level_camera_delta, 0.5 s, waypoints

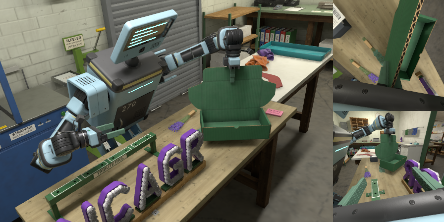R -245 570 939, 84 7 54, 54 -24 -81, 110. L 283 531 1268, -1 100 -1, -4 -1 -100, 3. Base. Camera 829, -4 47 88, 100 7 0

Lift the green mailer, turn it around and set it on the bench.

R500500500500500500500 L547500487499567499497 B500500500
